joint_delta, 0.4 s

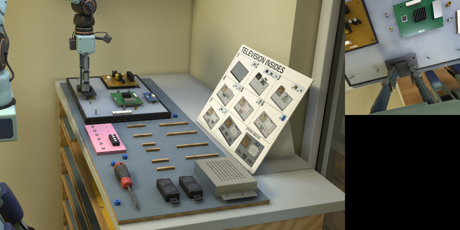R joints -74 33 -37 108 28 47 23, 357 333 81, -1 1 -100, -1 -100 -1, 33. Torso joints 397. Base. Camera 53 -1458 644, 32 88 -35, 95 -32 4

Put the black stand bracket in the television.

R506508507502506489495490 B500500500
